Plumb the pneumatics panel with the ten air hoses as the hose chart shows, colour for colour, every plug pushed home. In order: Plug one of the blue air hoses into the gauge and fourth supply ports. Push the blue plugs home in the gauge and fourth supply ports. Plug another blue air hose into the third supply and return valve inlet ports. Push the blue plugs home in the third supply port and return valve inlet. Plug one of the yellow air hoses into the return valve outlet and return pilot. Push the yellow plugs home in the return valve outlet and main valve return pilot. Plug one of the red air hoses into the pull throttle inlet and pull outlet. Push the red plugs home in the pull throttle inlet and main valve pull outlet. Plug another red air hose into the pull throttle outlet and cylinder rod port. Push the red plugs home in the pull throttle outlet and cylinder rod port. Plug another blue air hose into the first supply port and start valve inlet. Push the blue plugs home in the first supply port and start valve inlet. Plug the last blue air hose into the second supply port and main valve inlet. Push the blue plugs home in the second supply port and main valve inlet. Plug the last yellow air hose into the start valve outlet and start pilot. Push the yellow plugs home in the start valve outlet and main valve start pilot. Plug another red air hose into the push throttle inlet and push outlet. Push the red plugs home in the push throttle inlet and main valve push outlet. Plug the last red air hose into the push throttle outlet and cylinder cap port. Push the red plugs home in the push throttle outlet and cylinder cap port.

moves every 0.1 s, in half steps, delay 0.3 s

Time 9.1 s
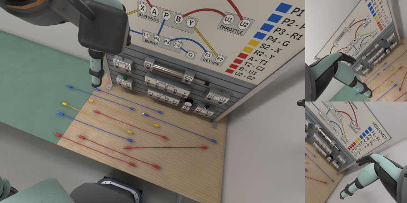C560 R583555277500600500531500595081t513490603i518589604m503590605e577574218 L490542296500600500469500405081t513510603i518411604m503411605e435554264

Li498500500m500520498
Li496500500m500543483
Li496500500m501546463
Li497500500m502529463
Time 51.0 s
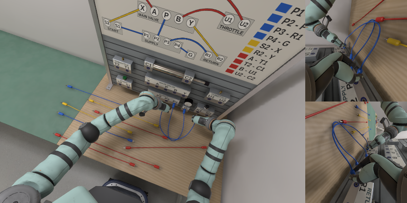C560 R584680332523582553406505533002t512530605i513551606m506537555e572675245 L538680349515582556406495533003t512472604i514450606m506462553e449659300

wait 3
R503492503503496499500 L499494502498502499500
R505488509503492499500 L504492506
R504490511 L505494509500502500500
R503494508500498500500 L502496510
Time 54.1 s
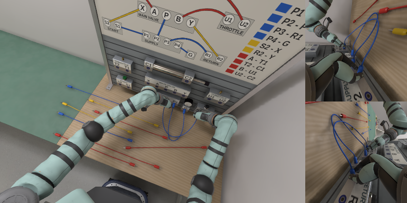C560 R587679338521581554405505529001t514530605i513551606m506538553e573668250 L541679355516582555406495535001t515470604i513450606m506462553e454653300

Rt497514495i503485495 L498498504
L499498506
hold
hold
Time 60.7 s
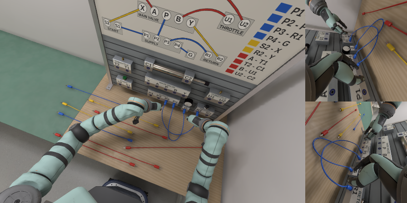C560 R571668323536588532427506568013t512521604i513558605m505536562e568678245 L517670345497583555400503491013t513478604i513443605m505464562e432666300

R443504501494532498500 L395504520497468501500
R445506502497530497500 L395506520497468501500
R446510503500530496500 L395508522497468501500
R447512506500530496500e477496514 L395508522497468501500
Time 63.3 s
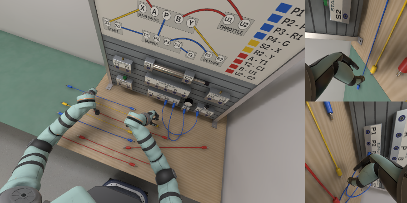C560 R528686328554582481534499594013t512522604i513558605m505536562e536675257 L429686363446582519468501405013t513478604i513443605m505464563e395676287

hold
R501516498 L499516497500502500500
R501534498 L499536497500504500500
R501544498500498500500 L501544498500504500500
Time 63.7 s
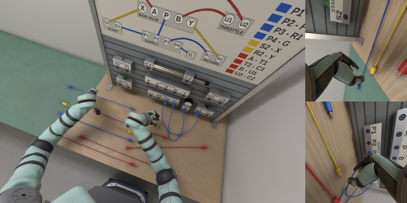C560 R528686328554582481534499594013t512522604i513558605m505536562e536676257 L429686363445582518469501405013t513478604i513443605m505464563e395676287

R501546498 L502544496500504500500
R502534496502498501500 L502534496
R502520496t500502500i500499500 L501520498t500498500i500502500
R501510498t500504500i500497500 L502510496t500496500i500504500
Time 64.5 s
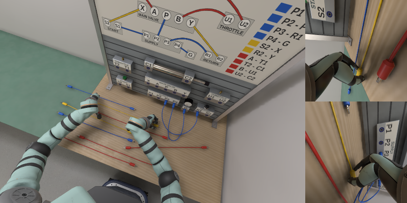C560 R528699328555582482533499594011t511524604i512557605m505536562e539678255 L429699363446582520466501406010t512476604i512444606m505464563e393679283

Rt502504500i501495500 Lt501496500i501508499
Rt502504500i501494500 L499502497t500496500i501510499
Rt501504500 Lt500496500i501510499
Rt501504500i501492499 Lt500499500i501508499
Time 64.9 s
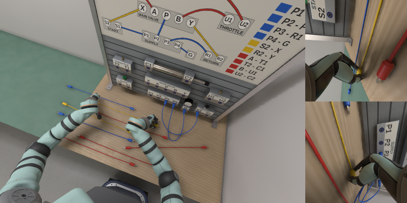C560 R528699328555582482533498594007t511526604i512556606m505536562e539678255 L430699363446582521466501406005t512472604i512446607m505464563e393679283

Rt501504500i501491499 Lt501494498i502511496m500500499
R502498496t501505500i501491499 L501500498498502499500t502489496i503515494m500500497
R501482498497492503500t501503499i501493498 L506484496496508500500t502486495i503518493
R501458498494484504500t501508497i502489496m500500499e516488509 L515462491494518499500m500500497
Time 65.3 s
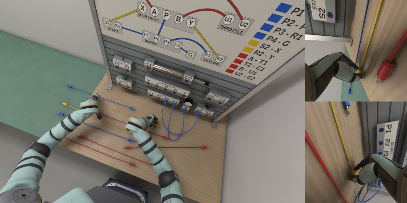C560 R528699328555582482533498594003t512530605i512555606m505536562e539678255 L430699363446582521466501406003t512471605i513448607m505463563e393679283

R507428499493476506500t502511496i502489496m500500497e525480513 L533432488490528498500t501488496i502513496m500500497
R517412496492468508500t501510496i501492497e529478513 L550416485487536499500t501490497i502512496
R528414495492466508500t501511496i501491497m500500497e536478511 L566416483487538499500t501488495i502513495m500500497
R537424496493468506500t501512496i502489497m500500497e544476510 L578424481486538496500t502486495i503515495
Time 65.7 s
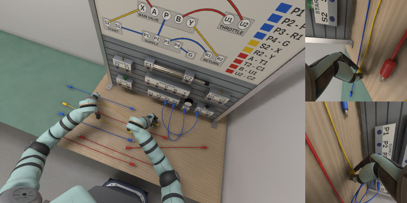C560 R528693328554582485525502597002t512529605i513551606m505537562e543676256 L432694363449583523457498410001t513471605i513450606m505463559e392676286

R545436496493470506500t501513495i502487496e556474507 L585432480487536494500t502485495m500500497
R551444494495470507500t501514495i502486495m500500497e568470503 L589440480490532493500i502515495
R553448493498472506500e567472496 L593446477492528492500m500500498
R557454490498474506500m500500498e559476490 L595448476492528492500t502487495m500499498
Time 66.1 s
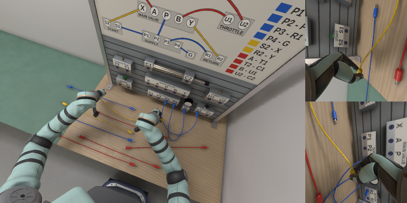C560 R535676328553585494499508600001t513530604i513551606m505537558e553672257 L447677359458586528433491426002t513471604i514450606m505463556e399670294

R558462488498474506500m500500498 L595454476494528493500
R559468490498474504500 L595458476497526492500
R559470490498476504500 L597460477498524490500t501487496i502514495
R559474490500476504500m500501498 L597464477498524490500t501486495i503515494
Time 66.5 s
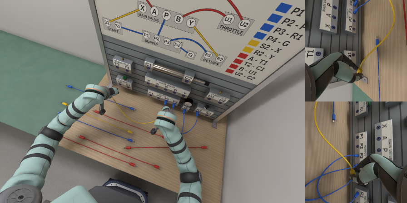C560 R546665327550587503477510597001t512530604i513551606m505537555e566667255 L468666355469590531418491444002t513471604i513450606m505462553e411664301

R559478490501476503500 L597466477498524490500
R559482489501476503500 L596468474500524489500
R561486489502476501500 L596470474501524487500e568488499
R559488490504476502500 L597472477503524488500e570488495
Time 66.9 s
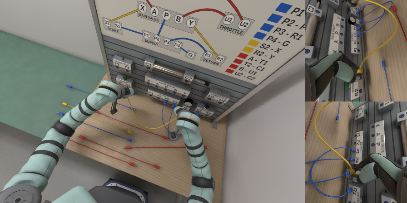C560 R560660326545588513458509590001t512530604i513551606m506537553e577664250 L491659351481592534408495461002t513471604i513451606m505462553e426658305

R559494490504474502500 L599474477506524487500e567486492
R558500492504472500500 L597478477506524487500
R558506492505472498500 L597480477506526485500
R557514494505470498500e507512483 L598482479509528484500
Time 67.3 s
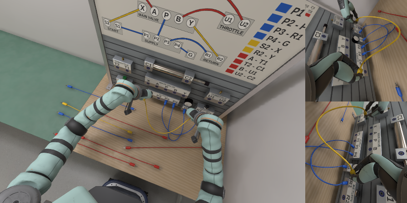C560 R575658324540588524439506579002t512530604i513551606m506538552e584664244 L517652345496592538402504481002t513471604i514451606m505462553e441655304

R558528497508466497500e499516487 L599490482513530484500e543476492
R556544502509462495500 L595498487516532483500e530470496
R550562506509460493500 L580508495517534481500e520476498
R539574510510460491500 L563520505519534482500e514486497
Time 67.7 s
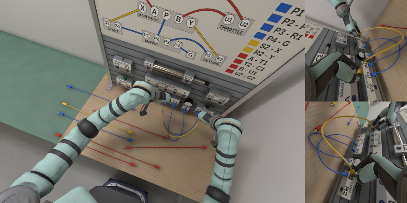C560 R586661324534587535424504565002t512530604i513551606m506538552e586666239 L537649341511590541401513499002t512471604i514451606m505462553e453650302

R525566513508468492500 L538522512515528485500t503486495i501514495e511498496
R511546509505478493500 L517516512511518490500
R501522503 L502508505507508494500
Rt502512496i502489496 Lt502487496i502512496
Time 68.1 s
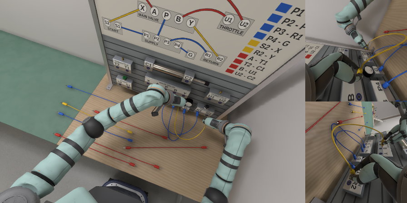C560 R597676326525583550408503540001t512530604i513551606m506538552e584670238 L555652341532582547406522526002t512471604i514451606m505462553e456645302

Rt501508498i501493498 Lt501492498i501508498
Rt501507498i501494498m500500501 L496498498i501507498
Lm500500501
Rm500500502
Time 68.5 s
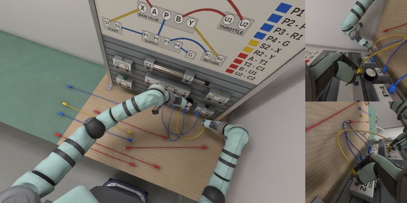C560 R598680327523582553406505533002t512530604i513551606m506538552e584670238 L557654342538579548408524532002t514471604i513450606m505462553e457647301

R498496499
hold
R496496498500498500500
hold
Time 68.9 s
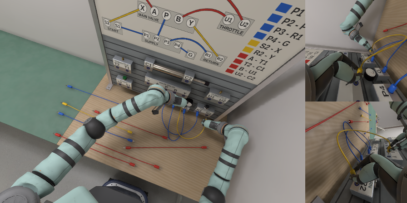C560 R598681328523582553406505534002t512530604i513552606m506538554e584670238 L557654342538579548408524532003t514471605i513450606m505462554e457647301

L494496498
L492496499
hold
hold
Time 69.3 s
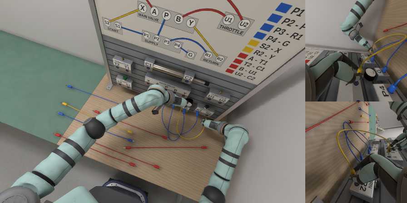C560 R598681328523582553406505533002t512530604i513552606m506538554e584670238 L557654342538579548408524532003t514471605i513450606m505462554e456647301

L497498497
hold
hold
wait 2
R500490504497498501500 L496492505501512498500
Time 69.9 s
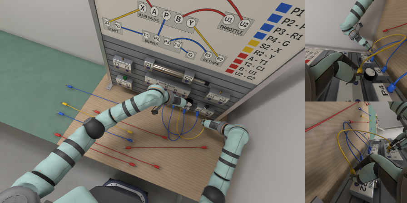C560 R598681328523582553406505533002t512530604i513552606m506538554e584670238 L556654342538579548408524532003t514471605i513450606m505462554e456647301

R504486511495494502500 L496490509503522499500
R503490512 L498494510503516499500t500492497m500501501
R502494510 L501496509
R501496507 L501496509
R499496506 L499494506t500493498
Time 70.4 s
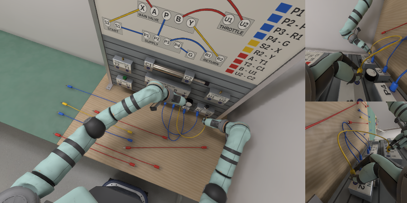C560 R599679330520583552405504530002t512530604i513552606m506538554e584666241 L556653344543578544413524542002t514471604i513449606m505462554e457645301

R499494506 L498494504
R500494504 L498496506
R499496502
Rt500509497i501492498
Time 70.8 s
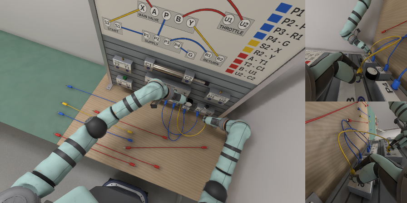C560 R600679332520583552405505530002t513530604i513552606m506538554e584665243 L557653346543578544413524542002t513471604i513450606m505463555e459643301

Rt500510497i501491498m500500499
Rt500511496i502489497
Rt500512496i502487496
Rt500513495i502486495m500500499
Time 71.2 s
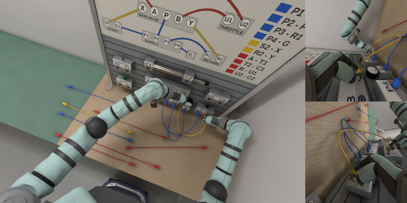C560 R600679332520583552405505530002t513531604i513552606m506538554e584664244 L557653347543578544413525542002t514471604i513450606m505463555e460643301

Rt500514495i502485495 L498498499
R498498504 L498498504
R501498509i502486495 L501496509t499492498
R502498512 L500498511t499490497i502510497
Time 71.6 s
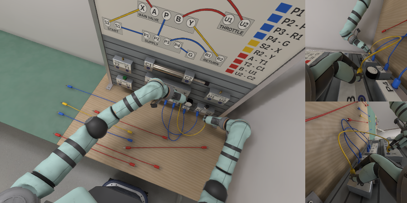C560 R600679332520583552405505530001t513531604i513552606m506538553e584664244 L557653347543578545413524542002t514471604i513450606m505463555e460643301

R503498512 L500498511t498492497i501509497m500499499
R501498509
L498498504t498491497i501510497
R500498504 Lt498490497i502511496
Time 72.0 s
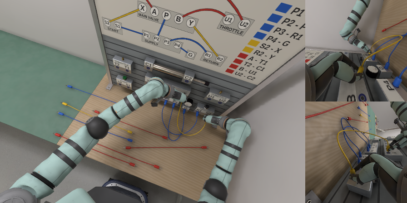C560 R600679334520583552405504530001t514531604i513552606m506538553e583662246 L558653348543578544413525542001t514470604i513450606m505463554e462641300

Lt498488497i502512496m500500499
Lt499487496i503514495
L497498501t499486495i503515495
L496498498t498487495
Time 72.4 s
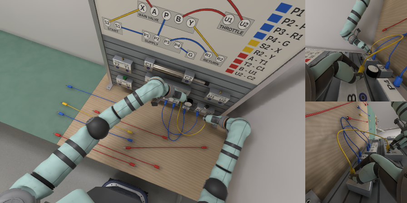C560 R600679334520583552405505530001t514531604i513552606m506538553e583662246 L558653349543578544413525542001t514470604i513450606m505462553e462640300

Rt498513495 L499498502
L499498506
hold
hold
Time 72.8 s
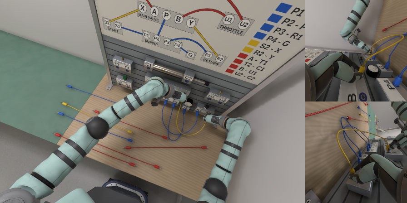C560 R600679334520583552405505530001t515531604i513552606m506538553e583662246 L558653349543578545413524542001t514470604i515450606m505462553e462640300

Lt502494498
Rt497513495 Lt502505502i498497501m500501507
Lt501501502i498500501m500501510
hold
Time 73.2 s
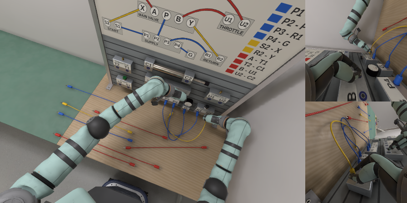C560 R600679334520583552405505530001t515531604i513552606m506538553e583662246 L558653349543578544413525542000t512465602i516458604m505462553e462640300

Lt500497501
Rt497515494i503484495 Lm500500501
R495496496t496516493i503483494 Lt501494498i501508497m500500499
R495498491 Lt502488495i503513495m500500497
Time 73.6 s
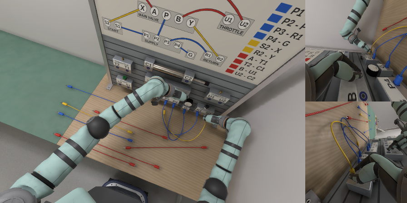C560 R600679334520583552405505530001t514531604i513552606m506538553e583662246 L558653349543578545413524542000t512467605i514456606m505463562e462640300

R497498492 Lt501496498i501506498
Lt501496499m500500497
Lt501497499i498504498m500500497
R495494496t501515494
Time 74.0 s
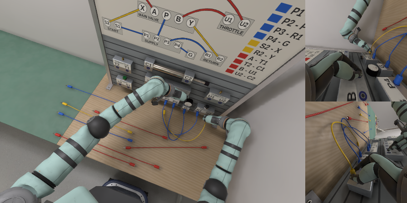C560 R600680333520583552405505530001t511532604i513552606m506538553e583663244 L558653350543578544413524542000t512465604i517458605m505463560e462640300

R494496489
R491496481 Li500504499
R487494470 Lt501496499
R486494468
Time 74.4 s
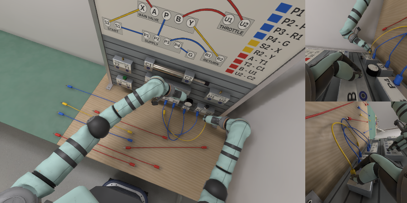C560 R600680332521583552405505530001t511532604i513552606m506538553e584664244 L558653350543578544413524542000t512466604i515458605m505463557e462640300

R490498474t502514495i503484495
R493498482t503516494i503483494 Lt501497498
R496496489t503513495i502485495 Li501503499
Rt503509498i500490497
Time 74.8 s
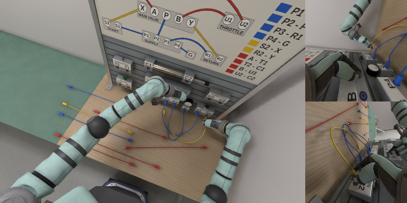C560 R598679327521583552405505530001t510532604i514552606m506538553e585669238 L558653350543578545413524542000t512466605i514458605m505463557e462640300

Rt503507498i500492497
hold
hold
R496496498i500492498m500500501
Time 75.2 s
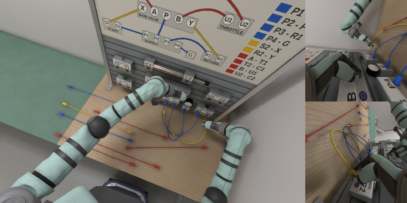C560 R598679325520583552405505530002t511531604i514552606m506538553e585669237 L558653350543578544413524542000t512467604i515459605m505463557e462640300

R494496499 Li500501499
hold
hold
R496494498
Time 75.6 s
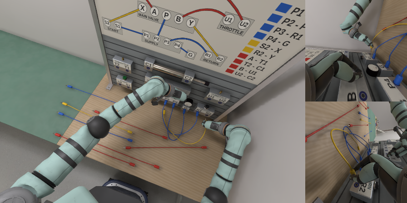C560 R597679326520583552405505530002t511531604i513552606m506538553e585669237 L558653350543578544413524542000t512467604i515459605m505463557e462640300

Lt500496499
R496496498
L494496498500496500500t501497499i501499500
L489494495503488499500t501502499i500492501m500500502
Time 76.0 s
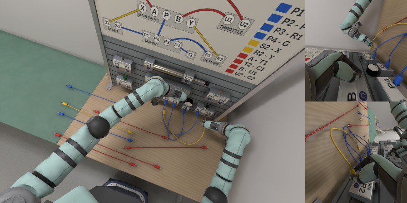C560 R597679326520583552405505530002t512531604i513553606m506538554e585669237 L558653350543578544413524542000t512468604i515460605m505463557e462640300

L476494494503476497500t500510500i499484502m500500504
L450498494504464495500t500513500i498479502m500500505
L425504492504460495500t500510501i498485500
L407510488501464498500
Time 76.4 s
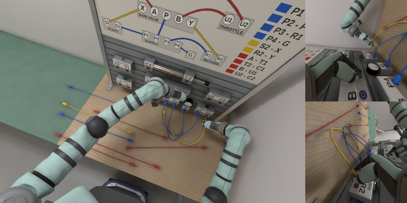C560 R597679326520583552405504530002t512531604i513553606m506538554e585669237 L554653350537577552408525530003t512473604i515452607m505463560e458643302

L396514488499470502500t500501500i499498497
L394516489498474504500i499499499
L394518489497478503500
L394518487496482505500t501499500e426536490
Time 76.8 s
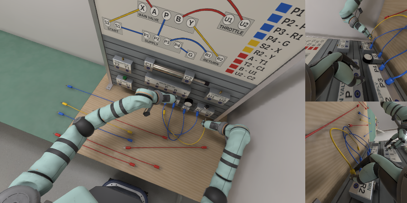C560 R597679326520583552405505530002t512531604i513553606m506538554e585669237 L536655348525576560404526508015t512480604i513442606m505463562e439655304

L393516486495482507500
Rt502508497 L393516486497482507500
L393516484497484507500
L394514483495484507500
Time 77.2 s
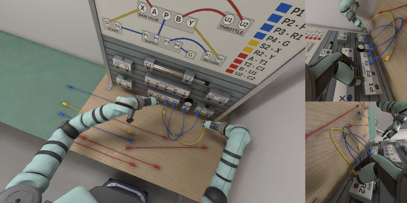C560 R597679326520583552405504530002t512531604i513553606m506538554e585669237 L513659345514578562403523492014t512480604i513441606m505463562e421664302

L394514483495484507500
L394516483495484507500
L395516481494484508500e421502466
L395516481494484508500e423498462
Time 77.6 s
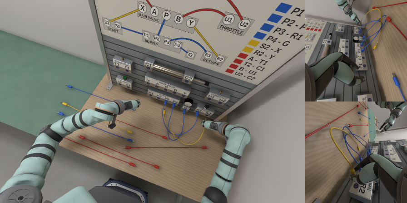C560 R597679326520583552405505530002t512531604i513553606m506538554e585669238 L486664341502579561404519478014t513479604i513441606m505463562e402667298

L396516479496484509500e421492457
L396516479495484511500e422486453
L398520478493482510500e427484451
L400526479493478512500t500499500e434484450
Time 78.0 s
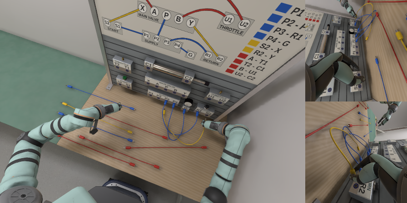C560 R597679326520583552405505530002t513531604i513553606m506538554e585669238 L463668336491581558407513467014t513479604i513441606m505463562e384666288

L413528480494476515500
L438526486494478513500
L465520491496484509500
L485510495498492506500
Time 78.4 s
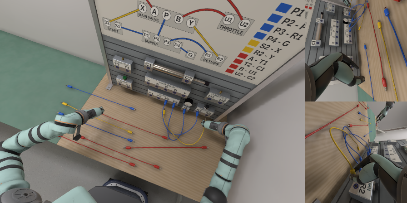C560 R597679326520583552405505530002t513531604i513553606m506538554e585669238 L445673332477582553411505454013t513479604i513441606m505463562e369663277

hold
hold
L498496499
hold
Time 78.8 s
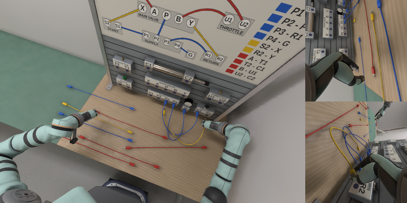C560 R597679326520583552405505530002t513531604i513553606m506538554e585669238 L440676331470582549415501447013t513478604i513441606m505463562e367662275

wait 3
L501498498
hold
hold
R497476501501500498500
R492452503502502494500
R476428500504504486500t501507498
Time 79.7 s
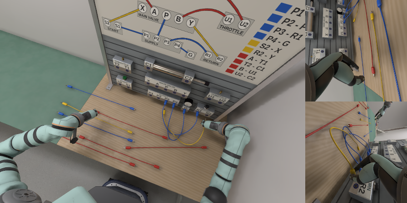C560 R597679326520583552405505530002t513531604i513553606m506538554e585669238 L440676331470582549415500447013t513478604i513441606m505463562e367662275

R460410498507506479500t501506498e503480512
R448404495507508473500t501507498e502478516
R441404494509510469500t501509498i502490497e504470521
R440406494509510469500t501510497i502489496e504462526 L500498500
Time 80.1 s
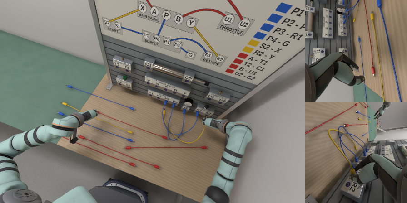C560 R592665326530579553407513533002t513531604i513553606m506538554e587665239 L440676331470582549415500447013t513478604i513441606m505463562e367662275

R441406494509508469500t501511496i502487496m500500499e502452531
R441406494509508469500t501513495e498444536
R442406492509508469500t501509497i501491497e494436539
R446404488509504474500t501506498i501493498e495432537
